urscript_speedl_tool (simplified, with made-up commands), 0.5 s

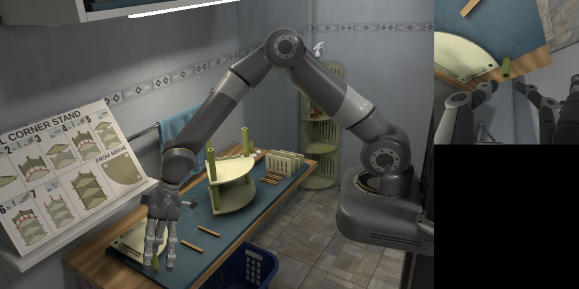R -257 664 813, -40 91 -13, 30 0 -95, 33, tips 0 -29 175, 30 125 157, 0 27 178, -30 122 159. Base. Camera 802, -4 42 91, 100 9 0

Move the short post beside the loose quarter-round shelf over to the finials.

speedl(in_tool([0.022, -0.001, 0.048, 0.00, 0.00, 0.00]), a=5)
rq_move(209)
set_thumb([0.000, 0.007, -0.001])
set_index([0.000, -0.005, 0.006])
set_middle([0.000, -0.011, -0.002])
set_ring([0.000, -0.006, 0.005])
set_base([0.000, 0.000, 0.000])
